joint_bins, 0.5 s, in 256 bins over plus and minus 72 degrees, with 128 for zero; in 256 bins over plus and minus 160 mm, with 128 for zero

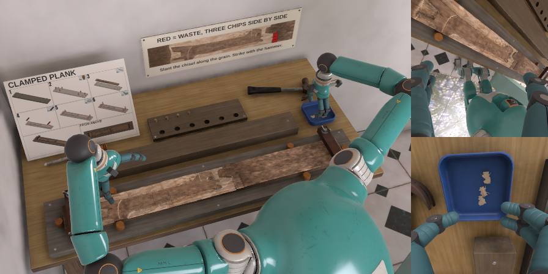R joints 84 112 -61 103 104 -78 -144, 447 -493 27, 3 -1 -100, -94 35 -3, 57, tips 0 -37 135, 12 37 136, -12 37 136. L joints 120 101 -56 94 -49 104 -46, 448 330 261, 2 -42 -91, 14 -90 42, 126, tips 0 75 145, 12 -74 147, -12 -75 147. Torso joints 336. Base. Camera -308 624 1376, 51 -39 -77, -61 -80 0

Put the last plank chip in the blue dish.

130 130 130 131 130 125 130 116 128 128 128 128 128 128 128 128 128 128 128 128 128 128 128 128 255 128 128 128 128 128 128 128 128 128 128 128 128 128
